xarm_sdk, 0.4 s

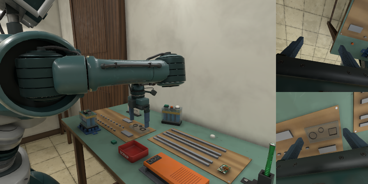R 454 -37 44, 1 0 -100, -4 -100 0, 108. L 339 491 153, 0 1 -100, 1 -100 -1, 96. Base. Camera -14 -620 347, 61 76 -21, 78 -63 -3
right.set_servo_cartesian([454.3, -36.8, 43.8, 179.9, -0.4, -2.3])
right.set_gripper_position(833)
left.set_servo_cartesian([339.4, 490.7, 152.7, -179.6, 0.1, 0.6])
left.set_gripper_position(740)
base.move(0.0, 0.0, 0.0)

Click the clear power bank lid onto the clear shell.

right.set_servo_cartesian([452.3, -36.7, 32.7, 179.9, -0.4, -2.3])
